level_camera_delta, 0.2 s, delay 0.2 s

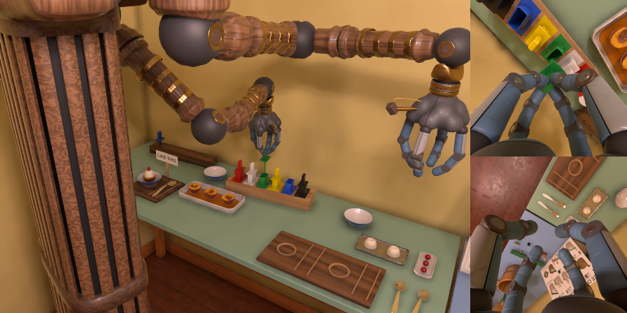R 471 428 856, 0 100 0, 72 0 70, 55, tips 0 -37 179, 27 0 179, 0 37 179, -27 0 179. L 135 684 1494, 7 99 14, -42 15 -89, 17, tips 0 17 178, 12 -1 178, 0 -20 178, -13 -1 179. Base. Camera 898, 0 43 90, 100 -1 0

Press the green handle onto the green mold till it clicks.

R500500500500500500499i499500500m500500500r500500500 L499511500499500502485t500475483i469501477m499537474r534501474 B500500500
